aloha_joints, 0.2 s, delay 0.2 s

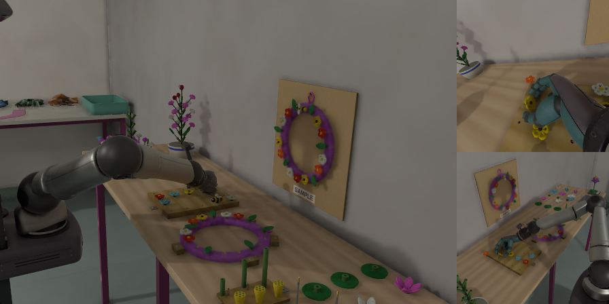R joints 65 63 74 106 -11 14 4, 581 71 37, 0 80 -60, 100 0 0, 41, tips 15 19 125, 24 75 126, 7 75 125, -10 40 66, -22 39 59. Torso joints 466. Base. Camera -92 -1206 557, 51 82 -26, 85 -52 3
[1.126, 1.101, 1.284, 1.857, -0.184, 0.240, 0.065, 0.43, 0.015, 0.019, 0.125, 0.024, 0.075, 0.126, 0.007, 0.075, 0.125, -0.010, 0.040, 0.066, -0.022, 0.039, 0.059, 0.466, 0.000, 0.000, 0.000]

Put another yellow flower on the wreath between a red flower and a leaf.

[1.126, 1.102, 1.282, 1.858, -0.185, 0.239, 0.065, 0.30, 0.015, 0.025, 0.125, 0.024, 0.068, 0.126, 0.007, 0.070, 0.125, -0.010, 0.040, 0.066, -0.021, 0.038, 0.059, 0.466, 0.000, 0.000, 0.000]
